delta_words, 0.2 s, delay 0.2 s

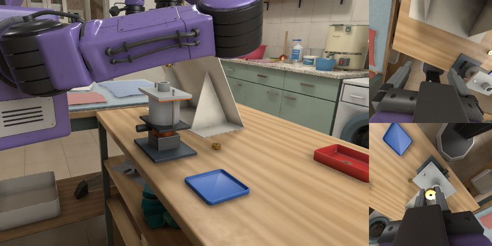R -40 68 733, 0 100 -1, -100 0 7, 26. L -171 69 1006, 0 100 0, 68 0 -74, 94. Base. Camera 328, 1 31 95, 100 -2 0

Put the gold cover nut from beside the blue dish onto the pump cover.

R left 40 up 1 away 73 tipaway 1 ccw 45 close 26 L right 0 tipaway 0 B500500500
